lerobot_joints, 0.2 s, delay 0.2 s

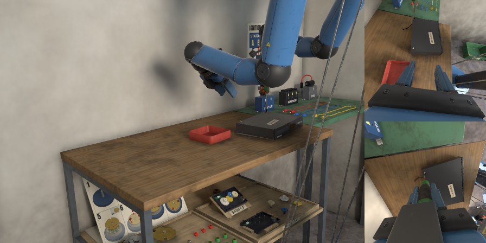R joints 10 23 84 0 -108 78, 563 -297 199, 0 0 -100, -100 -5 0, 30. L joints 2 5 100 46 -102 99, 460 71 207, 0 -70 -71, -100 0 0, 50. Torso joints 795. Base. Camera -465 1035 427, 76 -61 -24, -63 -77 -4
{"right_j1.pos": 9.7, "right_j2.pos": 23.3, "right_j3.pos": 84.3, "right_j4.pos": 0.1, "right_j5.pos": -107.8, "right_j6.pos": 77.7, "right_grip.pos": 32, "left_j1.pos": 1.8, "left_j2.pos": 4.5, "left_j3.pos": 100.3, "left_j4.pos": 46.0, "left_j5.pos": -101.8, "left_j6.pos": 99.1, "left_grip.pos": 54, "t1.pos": 795.0, "forward.pos": 0.0, "left.pos": 0.0, "turn_left.pos": 0.0}

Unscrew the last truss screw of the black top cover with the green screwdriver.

{"right_j1.pos": 9.6, "right_j2.pos": 23.3, "right_j3.pos": 83.6, "right_j4.pos": 0.0, "right_j5.pos": -107.2, "right_j6.pos": 25.1, "right_grip.pos": 0, "left_j1.pos": 1.7, "left_j2.pos": 4.7, "left_j3.pos": 100.1, "left_j4.pos": 45.9, "left_j5.pos": -101.7, "left_j6.pos": 99.2, "left_grip.pos": 54, "t1.pos": 794.7, "forward.pos": 0.0, "left.pos": -0.1, "turn_left.pos": 0.0}
